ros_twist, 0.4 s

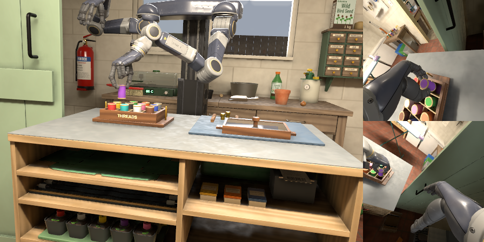R 404 -311 1279, 0 0 -100, 100 0 0, 96, tips 15 -12 123, 21 106 124, 4 106 125, -13 107 122, -28 104 102. L 572 -60 1027, 0 0 -100, -82 57 0, 25, tips 15 -26 124, 24 -65 126, 7 -67 125, -10 -43 56, -22 -41 51. Base. Camera 1576 576 1115, -92 -35 -18, -36 93 5

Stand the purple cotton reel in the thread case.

right_twist: {linear: {x: 0.000, y: 0.000, z: 0.000}, angular: {x: 0.00, y: 0.00, z: 0.00}}
right_gripper: {position: 0.096}
right_thumb: {thumb_x: 0.000, thumb_y: 0.000, thumb_z: 0.000}
right_index: {index_x: 0.000, index_y: 0.000, index_z: 0.000}
right_middle: {middle_x: 0.000, middle_y: 0.000, middle_z: 0.000}
right_ring: {ring_x: 0.000, ring_y: 0.000, ring_z: 0.000}
right_little: {little_x: 0.000, little_y: 0.000, little_z: 0.000}
left_twist: {linear: {x: -0.002, y: 0.001, z: -0.019}, angular: {x: -0.01, y: 0.01, z: 0.00}}
left_gripper: {position: 0.011}
left_thumb: {thumb_x: 0.000, thumb_y: 0.000, thumb_z: 0.000}
left_index: {index_x: 0.000, index_y: 0.000, index_z: 0.000}
left_middle: {middle_x: 0.000, middle_y: 0.000, middle_z: 0.000}
left_ring: {ring_x: 0.000, ring_y: 0.000, ring_z: 0.000}
left_little: {little_x: 0.000, little_y: 0.000, little_z: 0.000}
cmd_vel: {linear: {x: 0.000, y: 0.000}, angular: {z: 0.000}}
